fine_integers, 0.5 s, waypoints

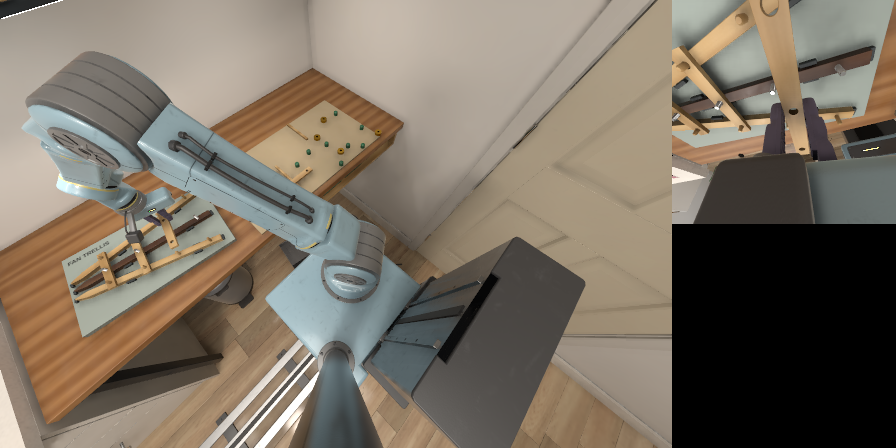R 543 280 979, 0 0 -100, -21 -98 0, 19. Base. Camera -17 140 1546, 30 -32 -90, -72 -69 0
54255,28040,97855,31190,-3338,-11,1925,0,0,0

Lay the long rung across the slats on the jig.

54400,30702,95952,31297,-2094,-19,39,3,8,0
